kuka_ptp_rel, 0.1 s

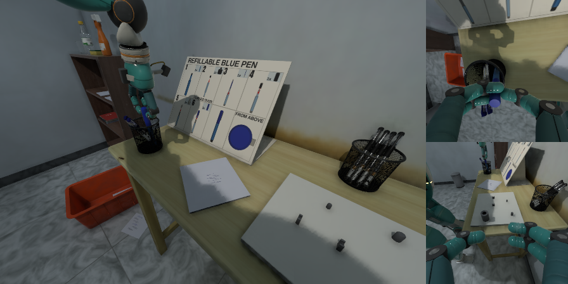R joints 111 73 -147 96 -156 -52 -50, 423 -234 159, 2 85 -53, 100 -2 0, 34, tips 0 -26 129, 12 25 131, -12 25 131. L joints 38 101 -47 116 80 -71 119, 351 490 128, 4 19 -98, -7 -98 -20, 4, tips 0 14 130, 12 1 128, -12 -16 131. Torso joints 473. Base. Head 43 32. Camera 173 61 297, 62 58 -52, 68 -73 0

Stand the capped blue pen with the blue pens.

R: GRIP(33.7)
L: PTP_REL {A1 -0.06, A2 -0.13, A3 -0.04, A4 -0.05, A5 -0.14, A6 0.03, A7 0.05}
L: GRIP(23.8)
L: SET_thumb({thumb_x 0.0, thumb_y 8.4, thumb_z 0.1})
L: SET_index({index_x 0.0, index_y -17.2, index_z 1.8})
L: SET_middle({middle_x 0.0, middle_y -7.7, middle_z 0.0})
